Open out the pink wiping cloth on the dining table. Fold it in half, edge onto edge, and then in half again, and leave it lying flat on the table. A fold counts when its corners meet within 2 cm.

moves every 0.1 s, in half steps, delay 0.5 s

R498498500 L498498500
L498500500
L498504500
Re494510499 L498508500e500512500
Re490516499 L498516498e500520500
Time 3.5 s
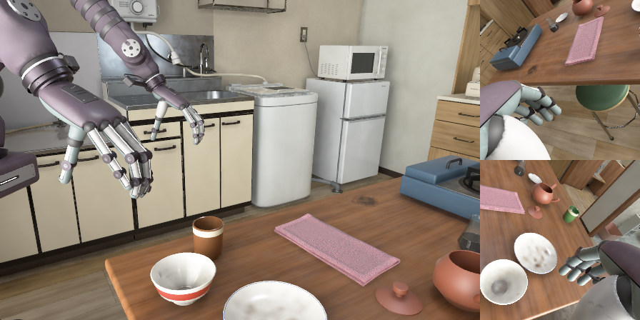C517 R446551373500600500597500477114t515476637i521609641m504609641r487610636l472611618e345445353 L451566499500600500403500523114t515524637i521391641m504391640r487390636l472389618e361447500

R498496498e484524498 L498522498e498528500
Re482526498 L498528498e498532500
Re482532498 L498534500e500536500
Re480536498 L498540500e500542500
Re478540498 L498544500e500546500
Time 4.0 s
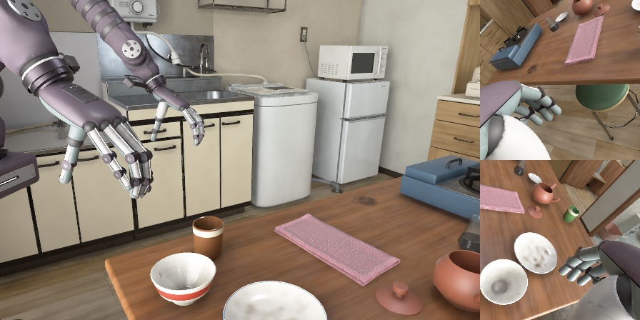C517 R446551373500600500597500477114t515476637i521609641m504609641r487610636l472611618e345446353 L451567499500600500403500523114t515524637i521391641m504391640r487390636l472389618e362447500

Re478546496 L498548500e500550500
Re478548496 L498550500e500554500
Re478550496 L498554500e500556500
Re480552498 L498554500e502556500
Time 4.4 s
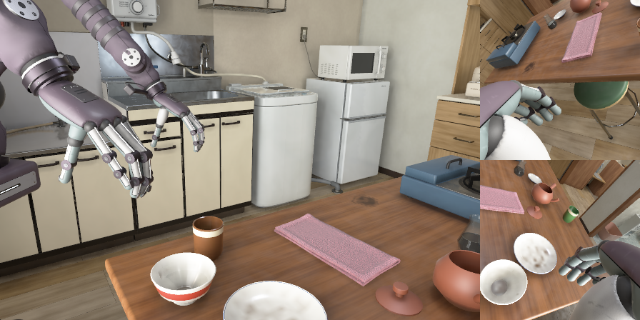C517 R447551373500600500597500477114t515476637i521609641m504609641r487610636l472611618e341451353 L451573499500600500403500523114t515524637i521391641m504391640r487390636l472389618e361454500

Re480552498 L498556500e502556500
Re482552498 L498556500e502556500
Re484552498 L498556500e502556500
Re486552498 L498554500e500556500
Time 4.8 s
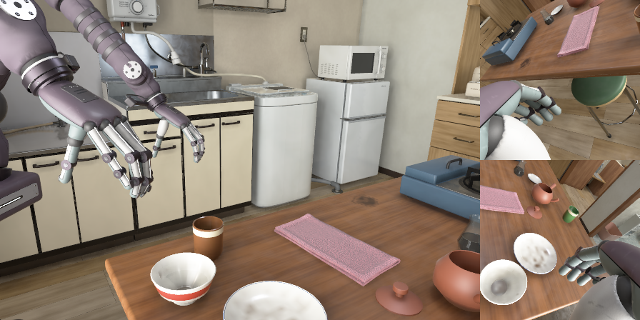C517 R446551373500600500597500477114t515476637i521609641m504609641r487610636l472611618e338459352 L451582499500600500403500523114t515524637i521391641m504391640r487390636l472389618e361462500

Re486552498 L498552500e498554498
Re488552499 L498548500e496552498
R496500500e490548499 L498542500e498548498
Re492540499 L498536498e498542500
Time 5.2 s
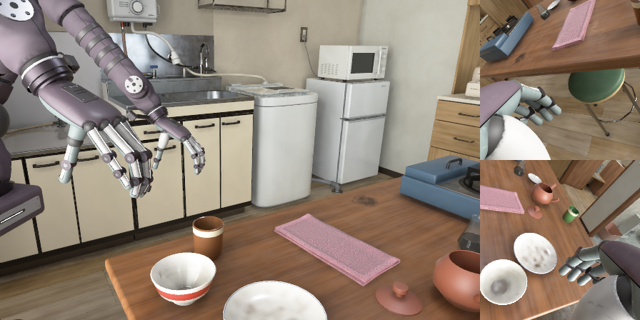C517 R446551373500600500597500477114t515476637i521609641m504609641r487610636l472611618e335465352 L451590499500600500403500523114t515524637i521391641m504391640r487390636l472389618e362469500

Re494534499 L498532500e500534500
R498500500e496528500 L498526500e500528500
Re498522500 L498520500e502522500
L498514498e500516500
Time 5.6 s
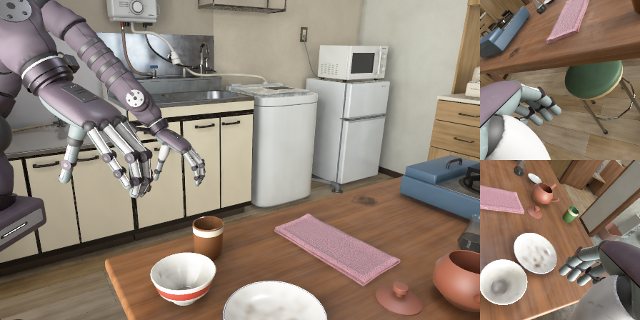C517 R447551373500600500597500477114t515476637i521609641m504609641r487610636l472611618e333474352 L451599499500600500403500523114t515524637i521391641m504391640r487390636l472389618e362478500

hold
hold
hold
hold
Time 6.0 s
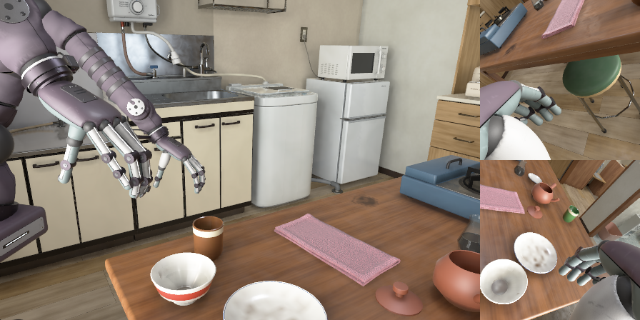C517 R446551373500600500597500477114t515476637i521609641m504609641r487610636l472611618e331481352 L451605499500600500403500523114t515524637i521391641m504391640r487390636l472389618e361485500

Lm500501500
Li498500500m500515500r500510501l500502501
Li496500500m500549484r501545493l499525508
Li495500500m502569454r502569468l501564497
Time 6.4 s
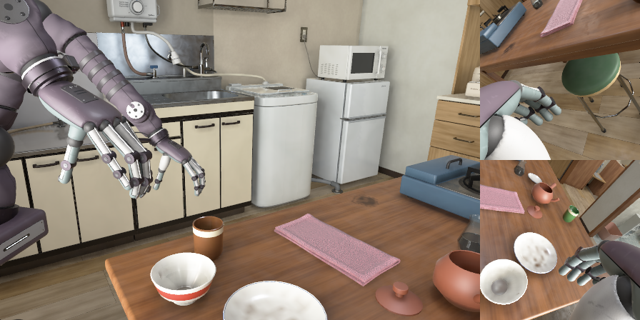C517 R446551373500600500597500477114t515476637i521609641m504609641r487610636l472611618e331482352 L451606499500600500403500523114t515524637i521391641m504391640r487390636l472389618e361486500

Li496500500m502553448r503562442l505576462
Lm502523463r502532445l506549438
Lr502508471
Lm501502492r501501492
Lm500500494r500500495l501499495
L505488494504506496500t500499500i500501500m500500495
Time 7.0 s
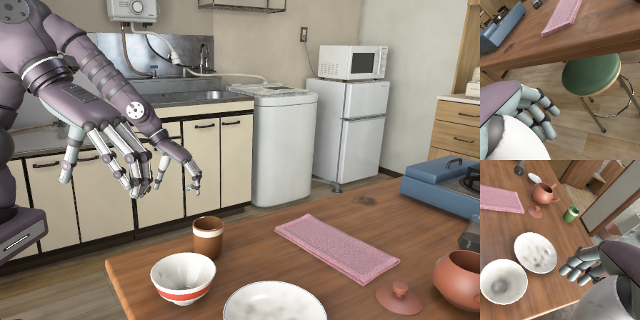C517 R446551373500600500597500477114t515476637i521609641m504609641r487610636l472611618e331482352 L451606499500600500403500523094t515525637i517391641m504442623r489436627l471420626e361486500

L514470485509518491500
L534456470514528485500
L556452452518534484500
L578456434518534484500
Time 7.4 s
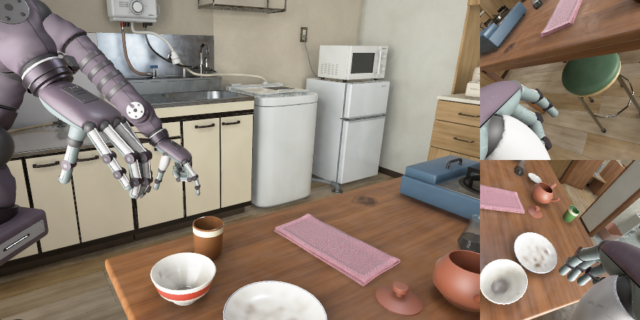C517 R446551373500600500597500477114t515476637i521609641m504609641r487610636l472611618e331482352 L451606499500600500403500523082t515525637i515391641m506465585r491468575l477469565e361486500

L593464422518534484500
L602470417516530484500
L604476415514528485500
L604482415514526487500
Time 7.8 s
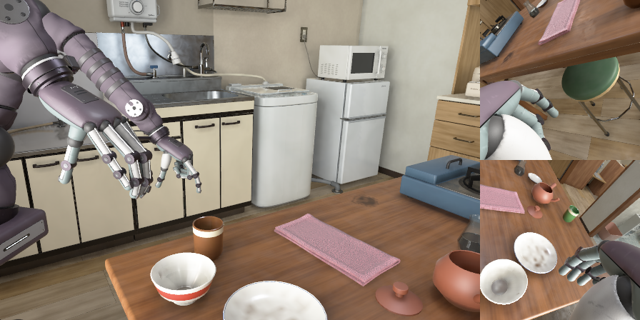C517 R446551373500600500597500477114t515476637i521609641m504609641r487610636l472611618e331482352 L453602497504600504405502530081t515524637i515392641m506465580r491468570l478469563e360486499

L606484417514524487500
L606488417512524487500
L606492417512522487500
L606494417512522487500
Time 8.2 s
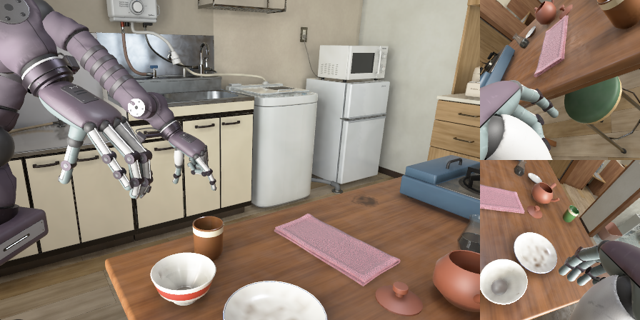C517 R446551373500600500597500477114t515476637i521609641m504609641r487610636l472611618e331482352 L468596486514598512413506548081t515524637i515392641m506465580r491468570l478469563e366486496

L606496415512522487500
L606498415512522487500
L606500417512522487500
L606504417512524487500
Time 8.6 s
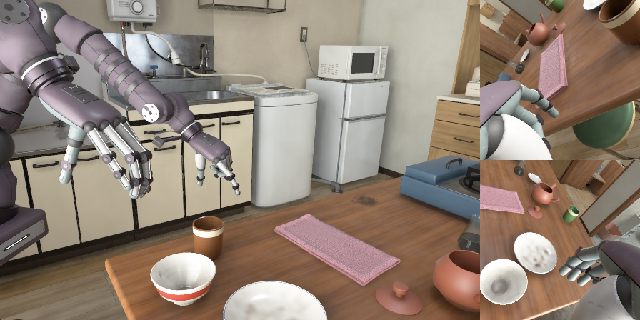C517 R446551373500600500597500477114t515476637i521609641m504609641r487610636l472611618e331482352 L486594473522596517421508560081t515524637i515392641m506465580r491468570l478469563e378490489

L606506417512524487500
L606508417512524487500
L606512419512526485500
L604516419514528485500
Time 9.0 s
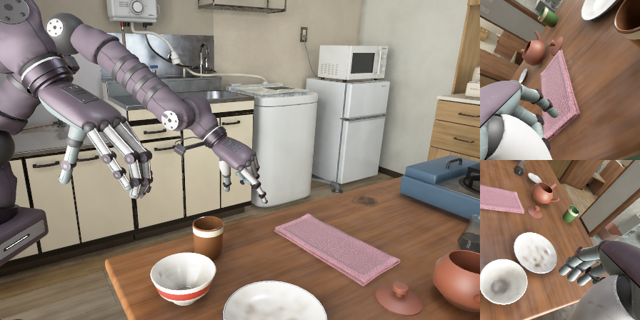C517 R446551373500600500597500477114t515476637i521609641m504609641r487610636l472611618e331482351 L504593460530593520429508570081t515524637i515392641m506465580r491468570l478469563e391497482

L604522421516532484500
L593526428516530484500
L577532442514528483500
L555528462510522487500
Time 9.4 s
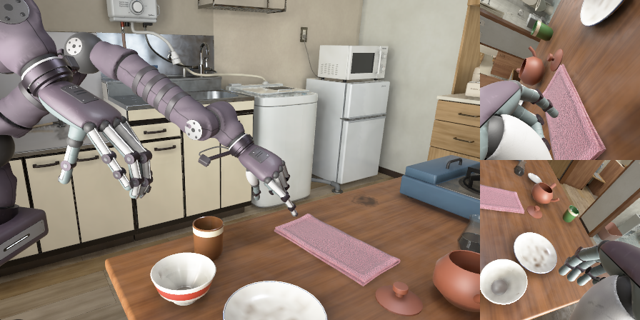C517 R446551373500600500597500477114t515476637i521609641m504609641r487610636l472611618e331482351 L522594446538590521440507580081t515524637i515392641m506465580r491468570l478469563e404509476

L530518481
hold
L500500498
hold
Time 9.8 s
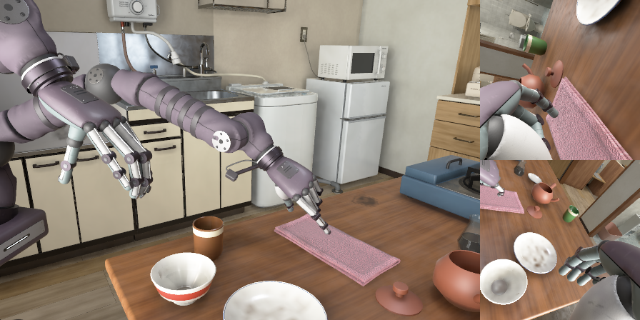C517 R446551373500600500597500477114t515476637i521609641m504609641r487610636l472611618e331482351 L539597433549585521455504589081t515524637i515392641m506465580r491468570l478469563e417528471

hold
hold
hold
L496496500
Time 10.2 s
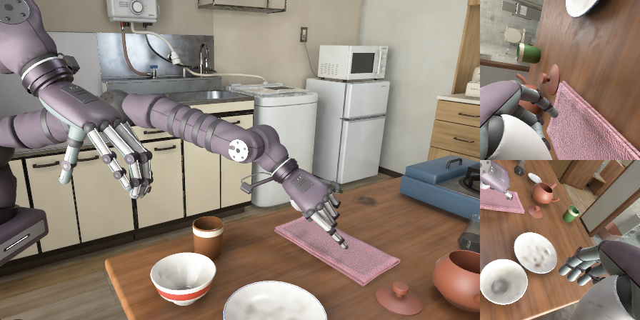C517 R446551373500600500597500477114t515476637i521609641m504609641r487610636l472611618e331482351 L547601428555581520463502593081t515524637i515392641m506465580r491468570l478469563e421540467

L496494500
hold
hold
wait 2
L496504500
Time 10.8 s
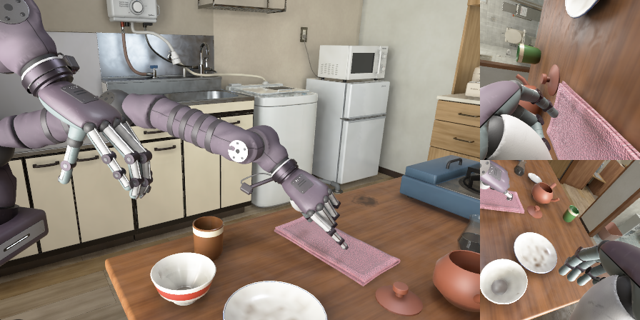C517 R446551373500600500597500477114t515476637i521609641m504609641r487610636l472611618e331482351 L547601428555581520464502593081t515524637i515392641m506465580r491468570l478469563e421540467

L496508502
L496512502500498498500
L498512502
L498514500
L498512500500498500500
L496512500
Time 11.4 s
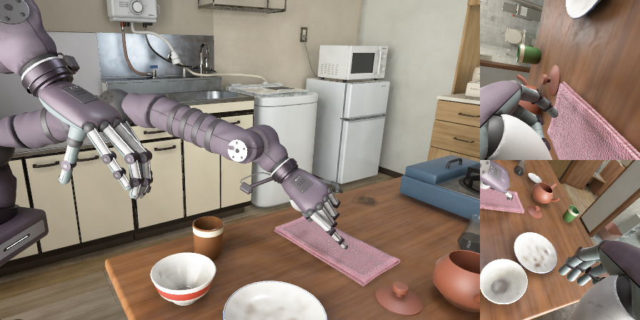C517 R446551373500600500597500477114t515476637i521609641m504609641r487610636l472611618e331482351 L547601428555581520464502593081t515524637i515392641m506465580r491468570l478469563e421540467

L496510500
L496508500
L498508500
L498508502
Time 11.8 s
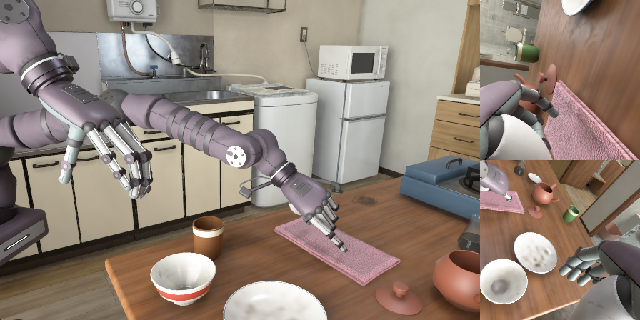C517 R446551373500600500597500477114t515476637i521609641m504609641r487610636l472611618e331482351 L547603428556581520463502593081t515524637i515392641m506465580r491468570l478469563e421539467

L498508502
L498508500
L498508500
L498508500
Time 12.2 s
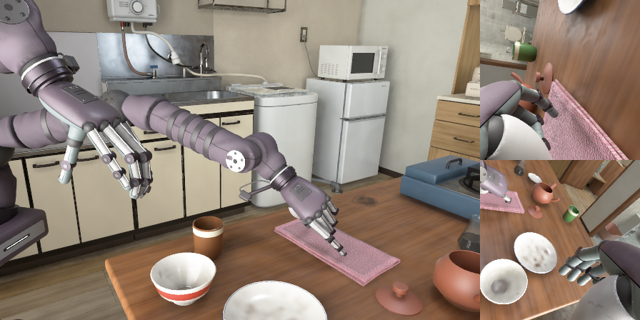C517 R446551373500600500597500477114t515476637i521609641m504609641r487610636l472611618e331482351 L546605428555581521462502593081t515524637i515392641m506465580r491468570l478469563e421540467

L498508500
L498510500
L498512500
L498496500
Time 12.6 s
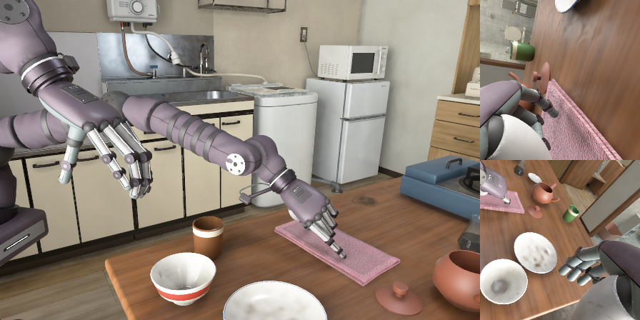C517 R446551373500600500597500477114t515476637i521609641m504609641r487610636l472611618e331482351 L546607428555581521462502593081t515524637i515392641m506465580r491468570l478469563e421541467

hold
Lt502499501
Lt502499500
hold
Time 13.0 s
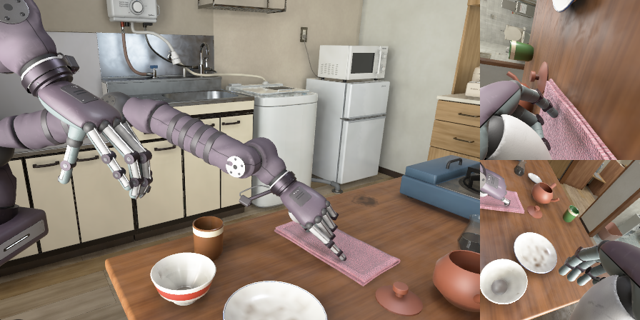C517 R446551373500600500597500477114t515476637i521609641m504609641r487610636l472611618e331482351 L547608428555581521462502593081t514524637i515392641m506465580r491468570l478469563e422541466

hold
Lt504500500
L496496500500498500500t505500500
L490496499497488506500
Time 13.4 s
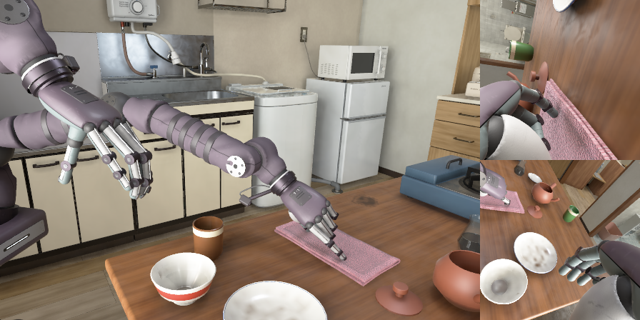C517 R446551373500600500597500477114t515476637i521609641m504609641r487610636l472611618e331482351 L547608428555581521462502593081t515524637i515392641m506465580r491468570l478469563e422541466

L482494496492478513500t505499500
L477494493490470517500
L474494495488466519500
L475496493486464519500t502499501
L476496495486464519500
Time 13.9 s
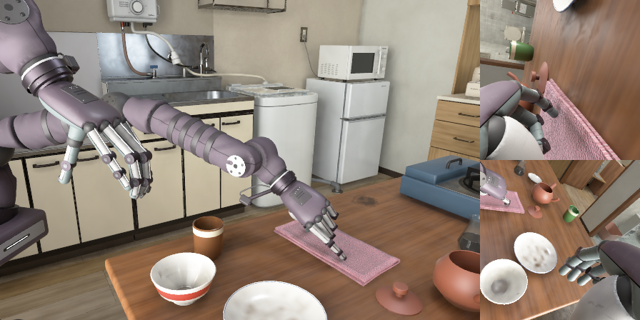C517 R446551373500600500597500477114t515476637i521609641m504609641r487610636l472611618e331482351 L547608428555581521462502593081t516524637i515392641m506465580r491468570l478469563e422541466

L478496496486464519500
L480496496484464516500
L480498496484464516500t502500500
L483498494482464514500
